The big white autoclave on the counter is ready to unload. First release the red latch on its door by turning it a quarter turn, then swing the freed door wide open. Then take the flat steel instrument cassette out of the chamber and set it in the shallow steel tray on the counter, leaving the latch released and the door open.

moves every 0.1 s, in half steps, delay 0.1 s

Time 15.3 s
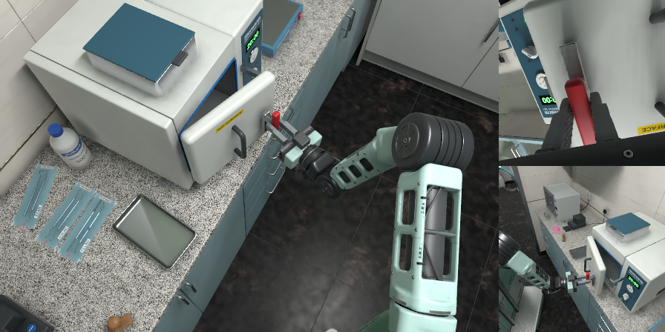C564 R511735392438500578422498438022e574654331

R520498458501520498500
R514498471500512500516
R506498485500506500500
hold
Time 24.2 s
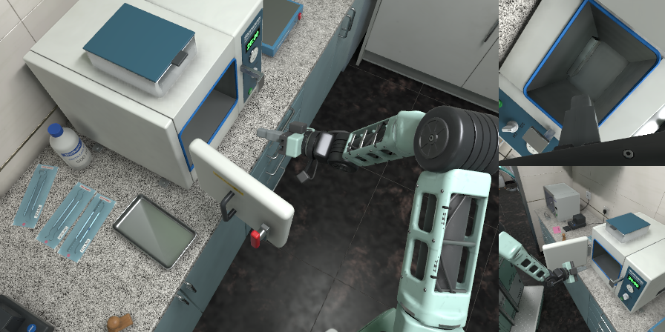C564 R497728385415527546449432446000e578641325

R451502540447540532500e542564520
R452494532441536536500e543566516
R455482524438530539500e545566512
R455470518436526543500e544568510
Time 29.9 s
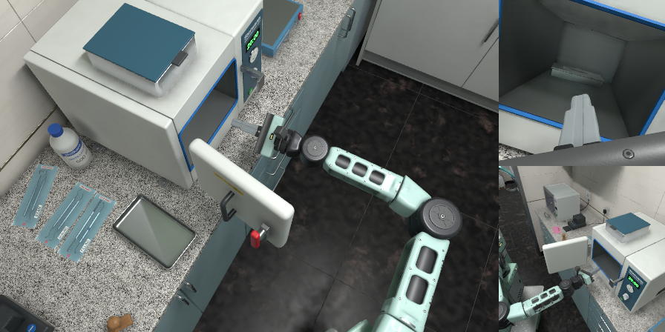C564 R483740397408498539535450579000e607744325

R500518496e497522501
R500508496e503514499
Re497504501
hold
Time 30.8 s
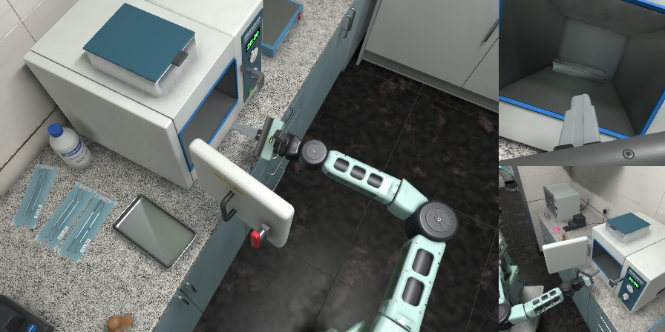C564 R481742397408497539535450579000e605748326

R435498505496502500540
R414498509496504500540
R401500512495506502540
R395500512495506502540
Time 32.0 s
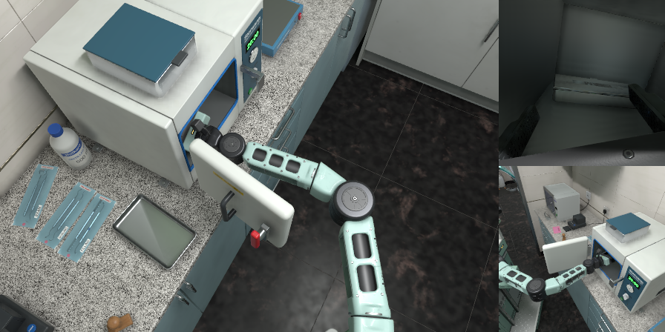C564 R427744407411499546542459581110e551744338

R446500520498502499500
R461498514
R473498508
R488500503
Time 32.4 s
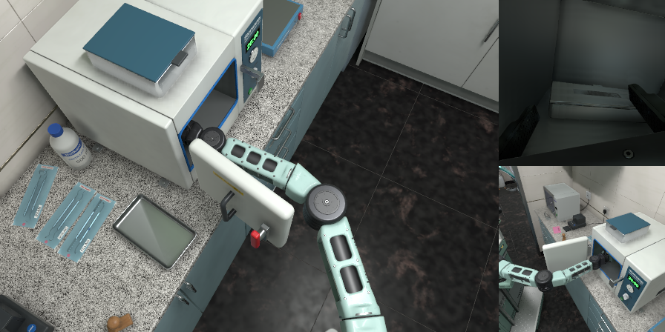C564 R416744411411500546542460581110e538745336

hold
R501498498
hold
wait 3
R502496501
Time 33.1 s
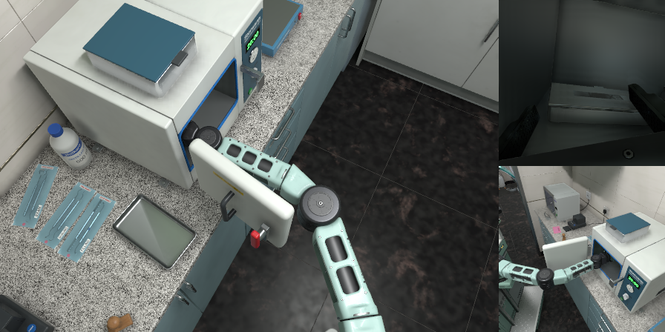C564 R415745412411500546542460581110e537745335

hold
hold
hold
R501498498500500500486
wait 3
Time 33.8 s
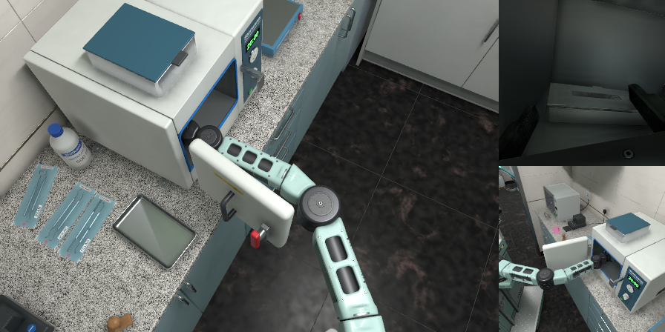C564 R416744412411500546542460581110e537745335

hold
hold
R496498494503500499500
R493498491508500497500
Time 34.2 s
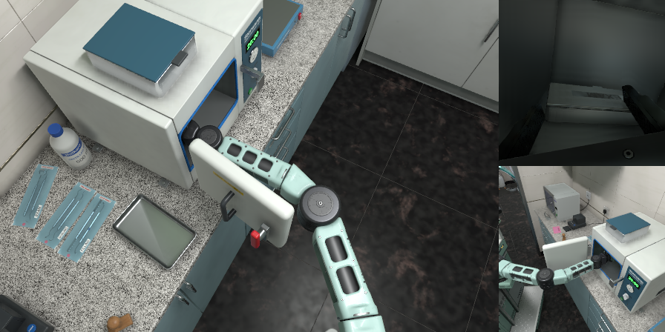C564 R416744412411500547542459581096e537745335

R488500488510502496500
R484500491508502497500
R480498496505500498500
R481496505
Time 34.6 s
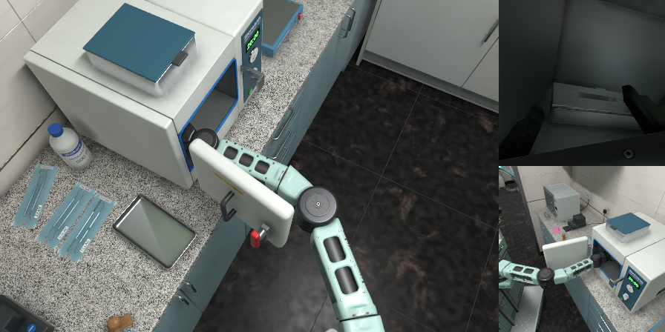C564 R412745411412500547542454578096e534746335

R482496507
R483498508
R488498503
hold
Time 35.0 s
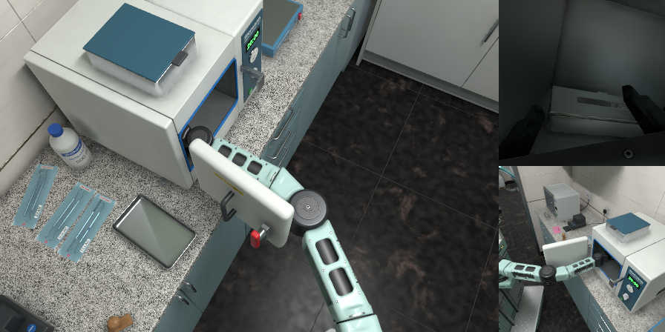C564 R409745413412500547542453578096e528746333

hold
hold
R503498503500504500500
R507498509500506500500
R512496514500510500500
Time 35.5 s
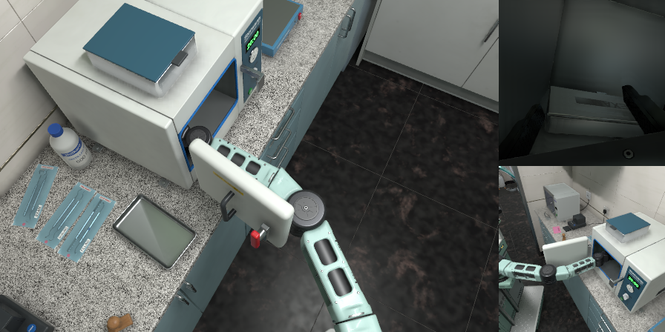C564 R409745414413500549543453577096e528746333

R516496518500512500500
R520496519500512500500
R523498518500512500500
R522498516500512500500
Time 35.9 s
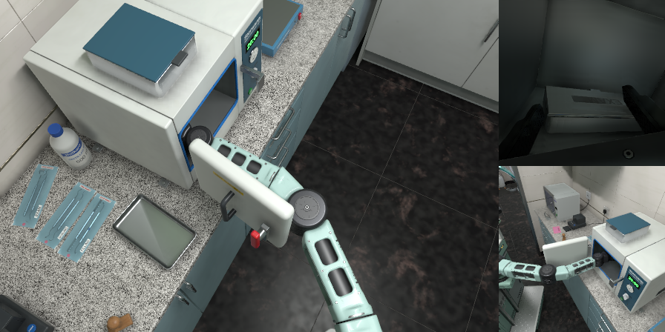C564 R413745418417500556549454574096e530745333

R517498511500510500500
hold
R504498502
hold
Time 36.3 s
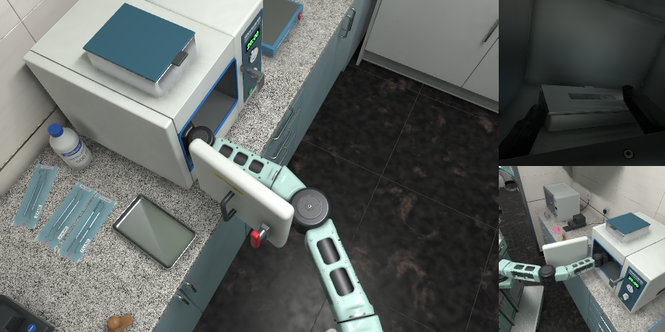C564 R415745420419500559553454571096e531744334

hold
R494498498
R492498499503502499500
R498498504502504501500
R513498510500504500500
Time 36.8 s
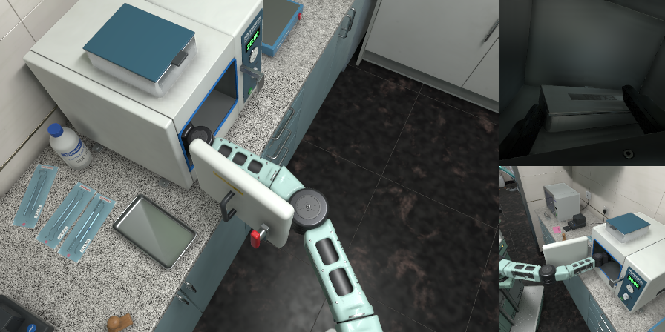C564 R414745420420500560553453571096e529744333

R528498516500506500500
R537496520
R539496515500506500500
R543498512500506500500
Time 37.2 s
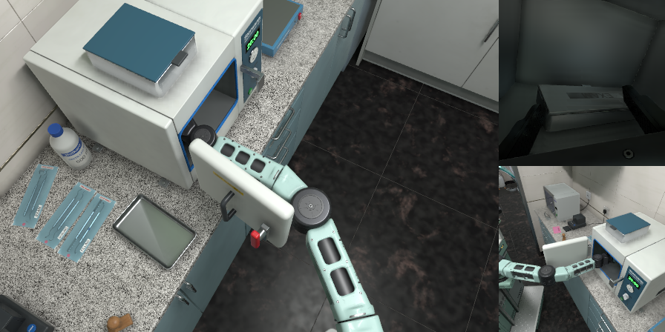C564 R419745423421500561555454570097e534744335

R550496515502508501500
R551496517503510499500
R553494523503512499500
R554494527504512500500
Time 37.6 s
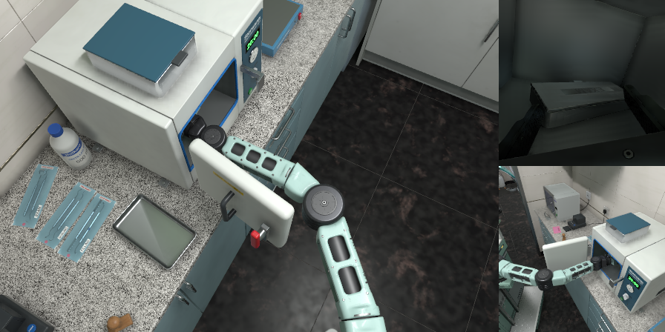C564 R427745422422501563556454570098e543742336

R547498522503510499500
R538498507503506499500
R542494509502506501500
R539498510500506500500
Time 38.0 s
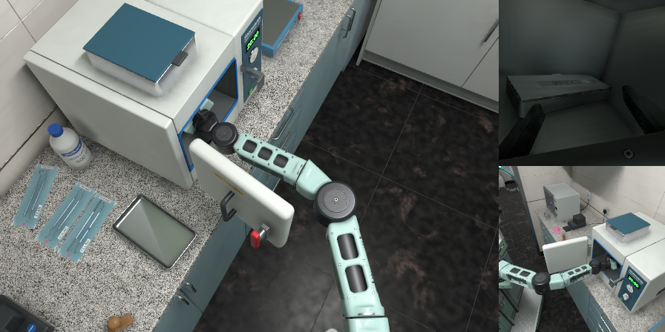C564 R437745428426500568560453565096e550743337

R535496510500506500500
R531496509
R522498499500502500500
R514496487497502501514
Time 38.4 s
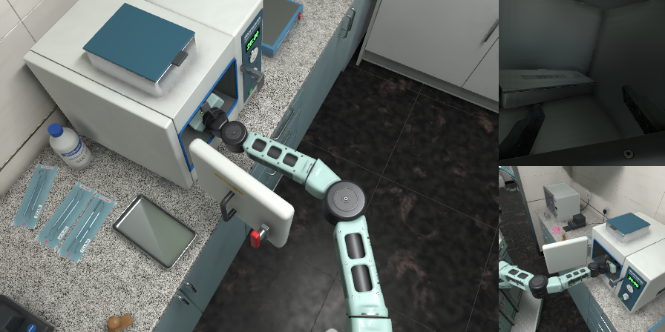C564 R444745430429500570562453563096e555742338

R507498473490500504500
R500502463479500508500
R490506461471500512500
R485508463469500513500
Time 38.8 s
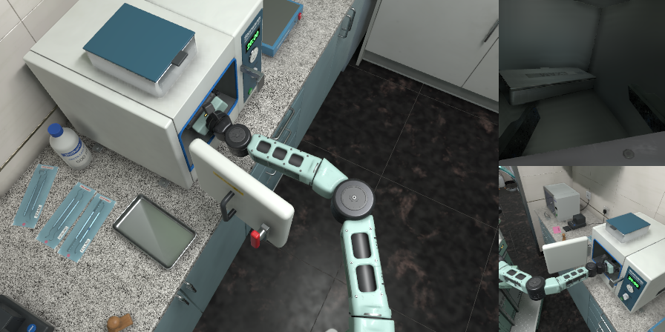C564 R445745425429504570564463567110e559737337

R481510464468500515500
R481508464468500515500
R478508465469498513500
R481508468471498512500
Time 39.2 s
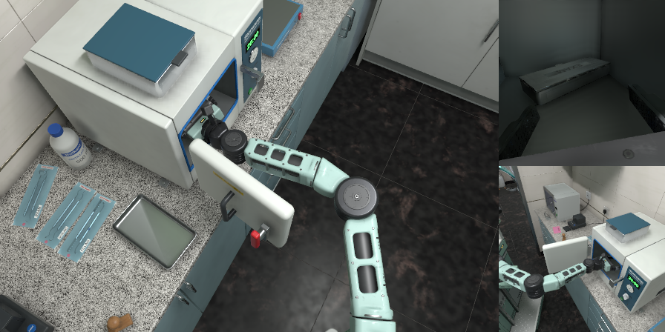C564 R441748418428513568567486573110e558732337

R487504475477500508500
R492502483487500505500
R495500491495500502500
hold
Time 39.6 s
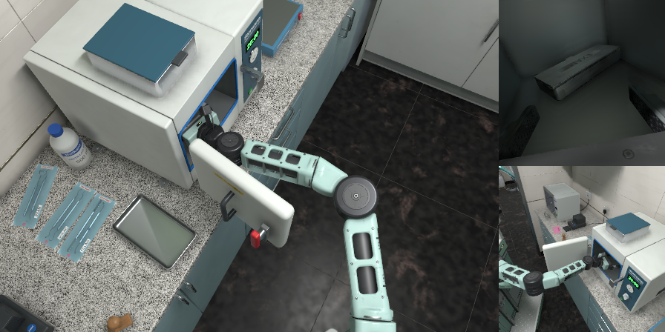C564 R439749414427518565567500575110e557730336

R501496498500500500500
hold
hold
R494494500505498498500
R488492503510498496500
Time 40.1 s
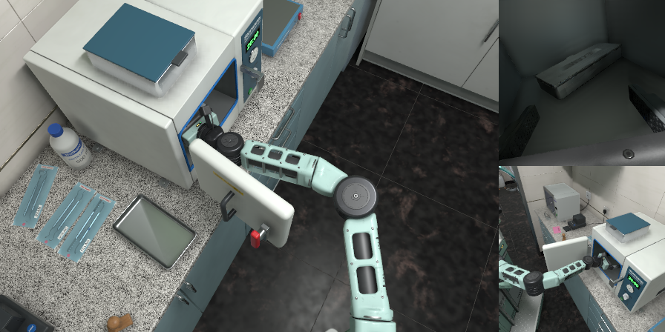C564 R439749414427519565567500575110e557730336

R476490510520496493500
R467486516527492492500
R459486520533490490500
R456484521535492489500
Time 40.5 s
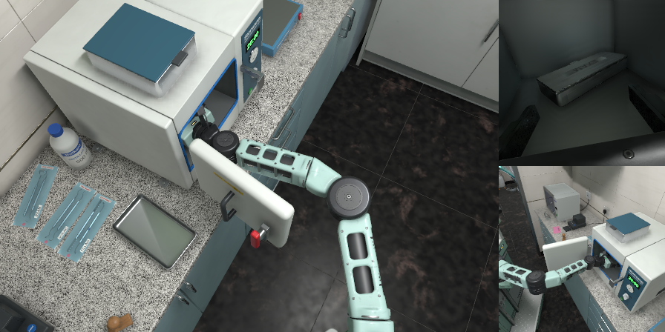C564 R433747417425512565563485576110e550734336

R453486524533492490500
R454488526527494492500
R463494521519496495500
R475496513
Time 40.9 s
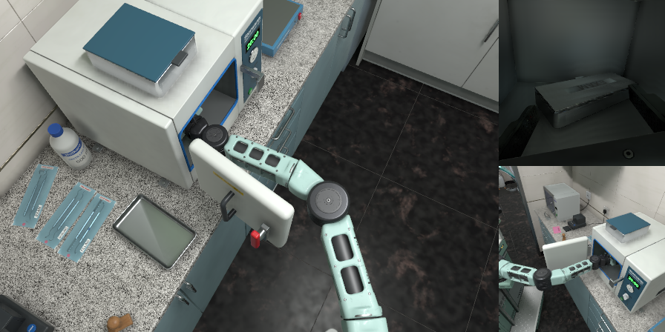C564 R424745422422504562557465574110e538741335

R488496512
R499494513502502501500
R507498509
R517498507
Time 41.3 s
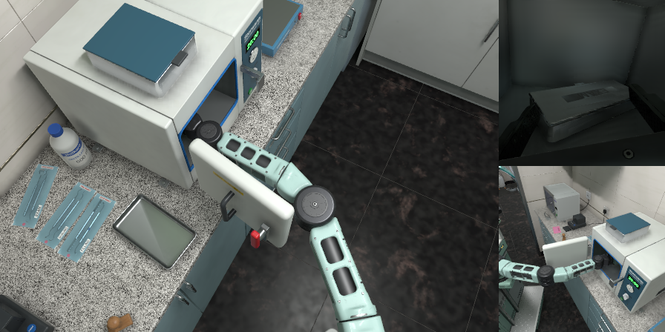C564 R421745424421502562557463574110e534742334

R526498506500504500500
R530498506
R529498508
R527496507503506499500
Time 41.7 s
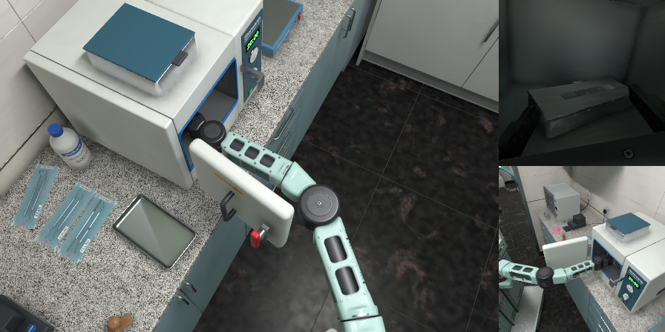C564 R425745424421503562557464574110e539742336

hold
R512496507
hold
hold
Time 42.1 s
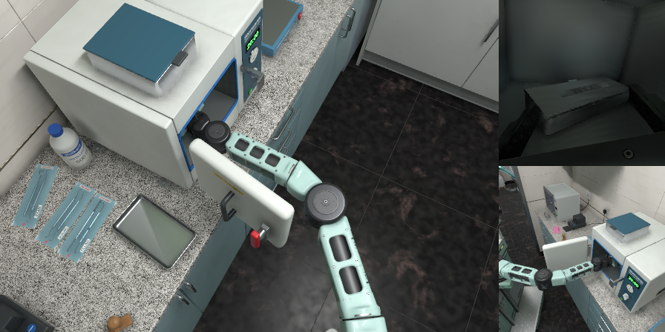C564 R427745424422503562557463573110e541742336

hold
hold
R502496512502500501500
R500498515502496501500
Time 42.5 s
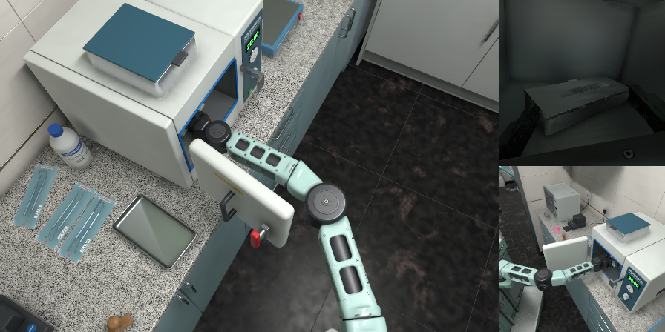C564 R427745424421503562557463574110e541742336

R501498518502494501500
R505496519502494501500
R509496519503496499500
R516496520504500500500
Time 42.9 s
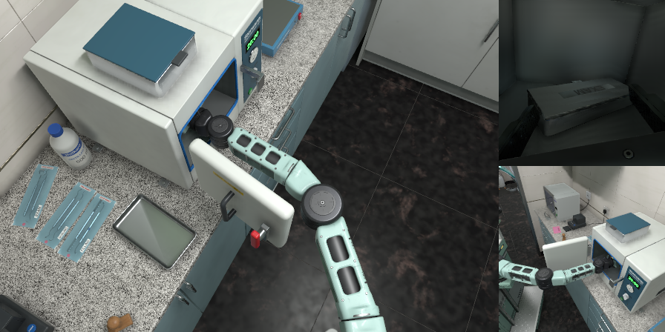C564 R426745425416503554549464579110e538742335

R515496517504504502500
hold
hold
R506496516504508500500
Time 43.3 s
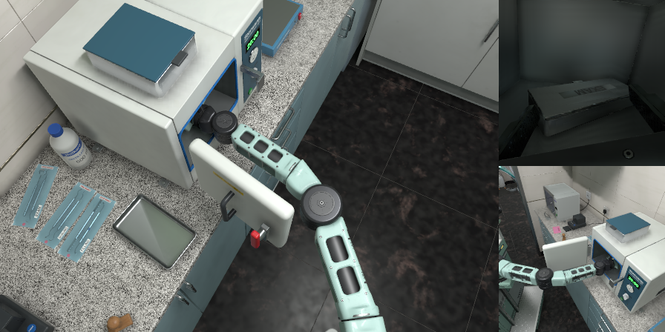C564 R427745425414503551547464581110e538743336

hold
hold
hold
R513496516
R516496518
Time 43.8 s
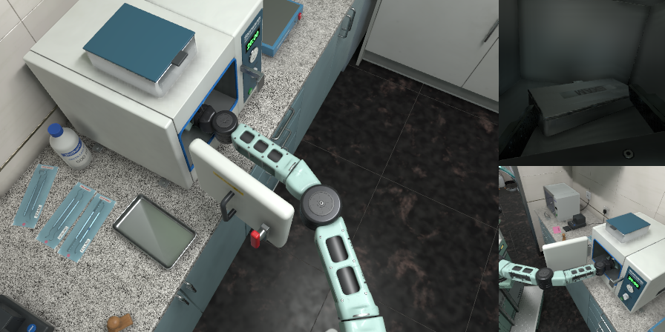C564 R427745426414503551546464581110e538743336

R522496520504506500500
R527496522
R531496524
R533496525502512501500
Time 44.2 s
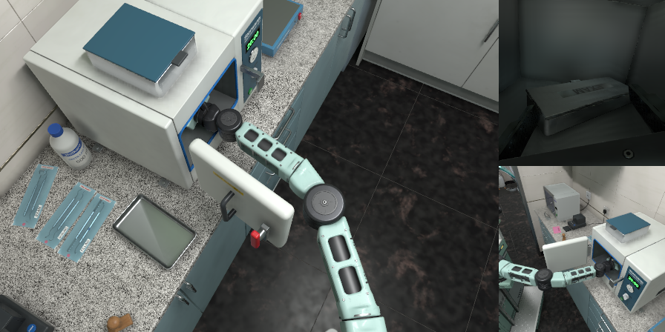C564 R431745426413503549545464582110e541743336

R535496526504516502500
R537496525504518500500
R537498525504520500500
R536496524504520500500
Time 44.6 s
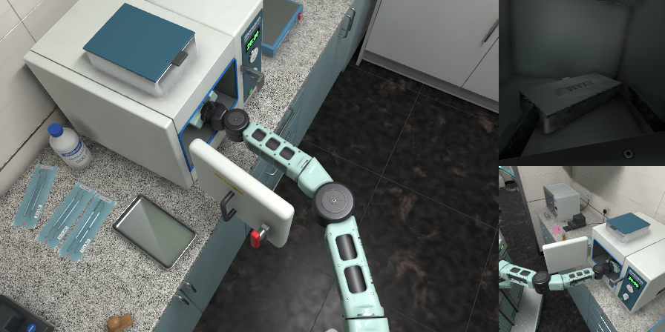C564 R437745428416504554549464579110e548742337

R529496519504520502500
R527496514504518502500
R519496501502514501500
R514494487
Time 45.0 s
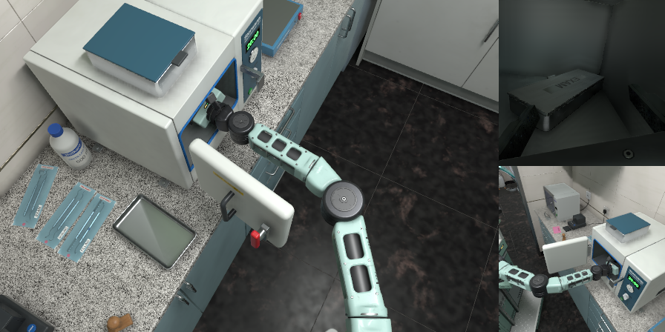C564 R443745431421503561556463574110e553742338

R503496467490508504500
R495502455478508510500
R484506450471508512500
R481512453467510512500
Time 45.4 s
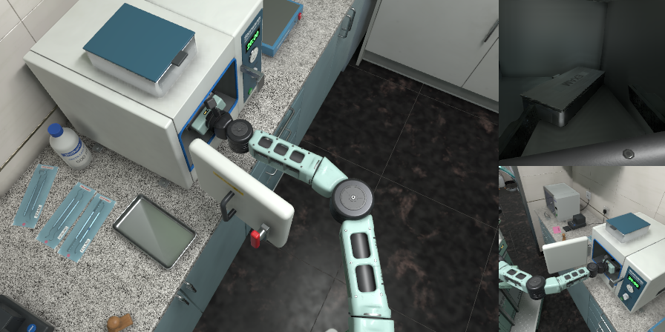C564 R442746423424507564561476575110e558738337

R477510456467510512500
R478510460469508511500e489466495
R483506469477506508500e491472496
R490502478485504505500
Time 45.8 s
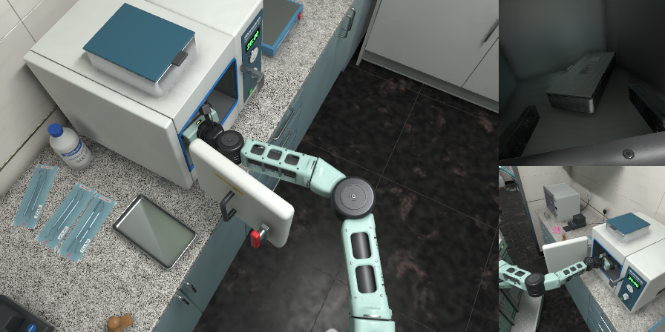C564 R438748415427515567567497574110e556732337

R495504487493502501500
hold
R499496497500500500500
hold
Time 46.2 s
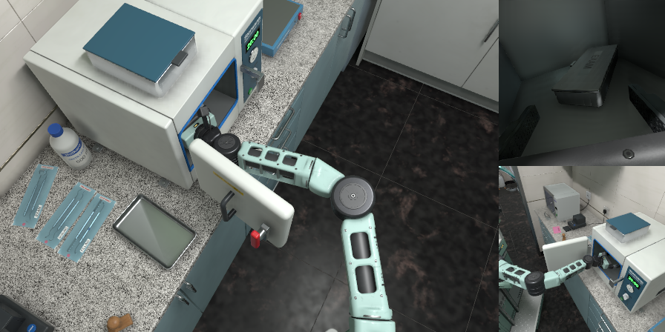C564 R437749414428517567568500573110e556731336

hold
hold
R490500502500502500500
R477504508498504499500
R464504519498506499500
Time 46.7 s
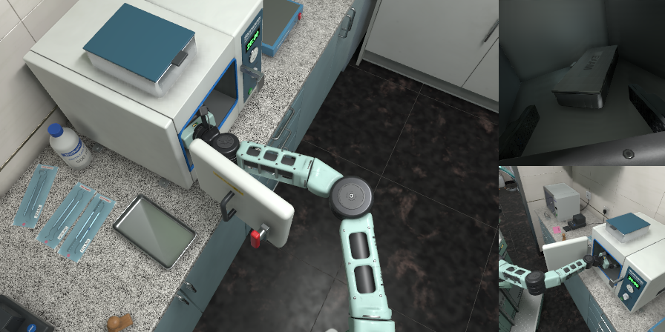C564 R435750415428518568569501573110e553731336

R459500530499508497500
R463500536499510497500
R471498538499510497500
R487500536497514497500
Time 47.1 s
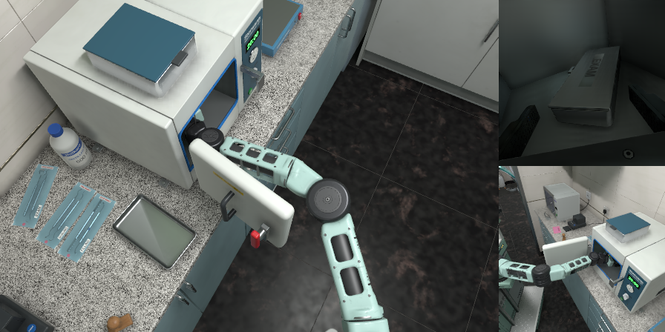C564 R428750422433520572573500568110e538731334

R500498530498516499500
R516498524498518499500
R526500522498516499500
R522498516501512498500
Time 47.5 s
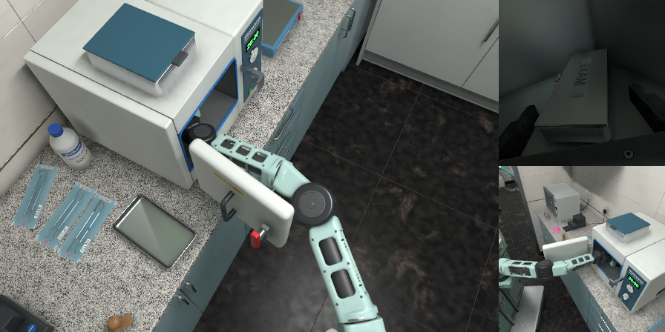C564 R429750428441521578580501560110e533730333

hold
R501498498
R500498496500500500460
R500498496500500500460
R501496498500500500460
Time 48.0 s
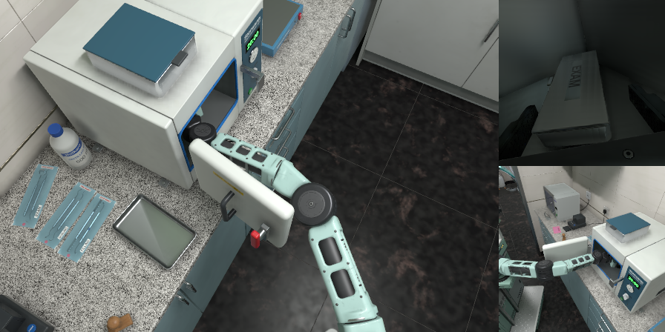C564 R431751429444521580582500558110e533731333

R501496498500500500460
R501496498500500500490
R501496498500500500490
R502496496500500500490
R508496491500496500500
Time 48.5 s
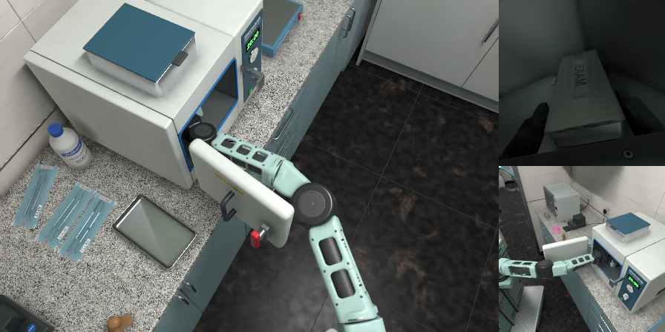C564 R431751429443522579581500558080e533730333

R518496484500490500500
R534496471500484500500
R549496462502478501500
R562494457502474501500
